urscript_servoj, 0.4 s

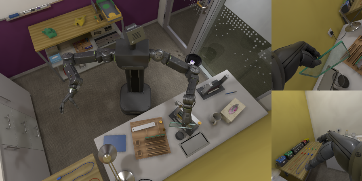R joints 90 85 -72 119 38 -60 118, 562 -404 1296, 80 28 -53, 47 -84 26, 81, tips 13 -10 103, 18 89 104, 3 90 105, -11 90 102, -24 88 86. L joints 56 68 -43 98 61 -60 22, 597 386 1125, 21 1 -98, -98 6 -21, 1, tips 12 -32 104, 20 -45 105, 4 -45 105, -8 -36 47, -18 -35 43. Torso joints 800. Base. Camera 888 65 2291, -43 -3 -90, -2 100 -2
servoj([1.5772, 1.4847, -1.2528, 2.0787, 0.6595, -1.0531, 2.0546]) # right
rq_move(0) # right
set_thumb([0.013, -0.010, 0.103]) # right
set_index([0.018, 0.089, 0.104]) # right
set_middle([0.003, 0.090, 0.105]) # right
set_ring([-0.011, 0.090, 0.102]) # right
set_little([-0.024, 0.088, 0.086]) # right
servoj([0.9738, 1.1843, -0.7464, 1.7030, 1.0654, -1.0528, 0.3781]) # left
rq_move(253) # left
set_thumb([0.012, -0.032, 0.104]) # left
set_index([0.020, -0.045, 0.105]) # left
set_middle([0.004, -0.045, 0.105]) # left
set_ring([-0.008, -0.036, 0.047]) # left
set_little([-0.018, -0.035, 0.043]) # left
set_torso([0.800])
set_base([0.000, 0.000, 0.0000])

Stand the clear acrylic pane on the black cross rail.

servoj([1.5781, 1.4883, -1.2519, 2.0833, 0.6602, -1.0543, 2.0555]) # right
servoj([0.9729, 1.1887, -0.7450, 1.7085, 1.0668, -1.0530, 0.3805]) # left
rq_move(255) # left
set_thumb([0.014, -0.051, 0.096]) # left
set_index([0.017, -0.035, 0.101]) # left
set_middle([0.004, -0.037, 0.100]) # left
set_base([-0.005, 0.051, 0.2390])
